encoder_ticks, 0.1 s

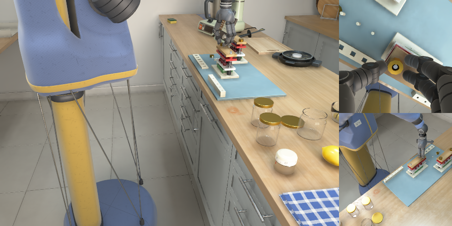R joints 131 0 -142 104 -33 29 -94, 734 46 1087, 1 -1 -100, 23 -97 1, 27, tips 0 -26 176, 15 24 178, -15 24 178. Torso joints 777. Base. Camera -206 -1273 1518, 37 79 -48, 91 -42 0
3542,2052,431,3237,1670,2377,979,27,0,-26,176,15,24,178,-15,24,178,777,0,0,2048

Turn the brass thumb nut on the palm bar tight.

3564,2024,388,3240,1737,2388,724,28,0,-26,176,15,23,178,-15,24,178,777,0,0,2048
